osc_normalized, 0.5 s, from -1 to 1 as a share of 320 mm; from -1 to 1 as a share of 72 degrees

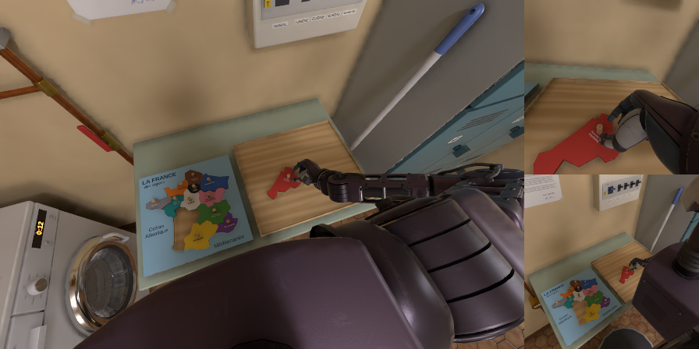R 362 -237 934, 25 48 -84, 88 -47 0, 13, tips 12 22 104, 13 57 105, 5 37 62, -8 34 56, -18 32 50. Camera 109 -25 1545, 43 -15 -89, -34 -94 0

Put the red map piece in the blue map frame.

[0.038, 0.021, -0.049, 0.000, 0.000, 0.000, 0.68, 0.000, 0.000, 0.000, 0.000, 0.000, 0.000, 0.000, 0.000, 0.000, 0.000, 0.000, 0.000, 0.000, 0.000, 0.000]
